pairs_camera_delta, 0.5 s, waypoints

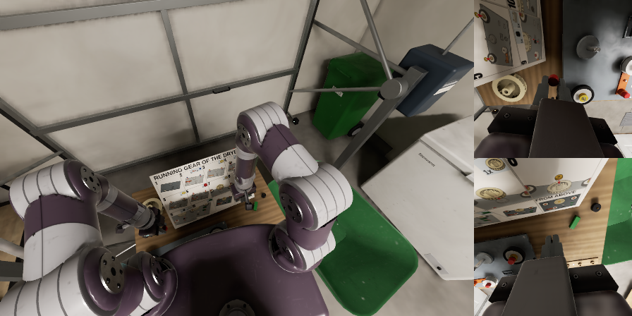R 25 181 803, 0 58 82, 93 -30 22, 2. L -307 288 732, 9 56 82, 15 81 -57, 20. Base. Camera 895, 0 -58 -82

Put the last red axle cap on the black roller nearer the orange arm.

R: position x=+0 y=+0 z=+0 rotation rx=-0.1 ry=-0.5 rz=-0.4 grip=+4 | L: position x=+0 y=+0 z=+0 rotation rx=+0.0 ry=+0.4 rz=+0.4 grip=-20 | base forward=+1 left=+0 turn_left=+15.1
